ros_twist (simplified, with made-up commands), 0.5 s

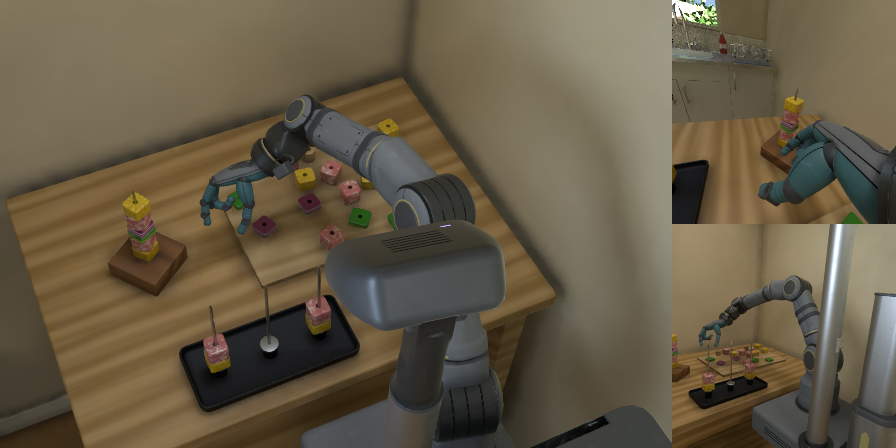R 498 176 141, -44 37 -82, 65 76 -1, 29, tips 13 11 105, 12 67 105, 5 37 62. Base. Camera -440 434 1368, 56 -27 -79, -41 -91 2

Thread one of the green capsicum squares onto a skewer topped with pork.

twist: {linear: {x: 0.196, y: -0.130, z: -0.106}, angular: {x: -0.11, y: -0.06, z: -0.93}}
gripper: {position: 0.029}
thumb: {thumb_x: 0.000, thumb_y: 0.000, thumb_z: 0.000}
index: {index_x: 0.000, index_y: 0.000, index_z: 0.000}
middle: {middle_x: 0.000, middle_y: 0.000, middle_z: 0.000}
cmd_vel: {linear: {x: 0.000, y: 0.000}, angular: {z: 0.000}}
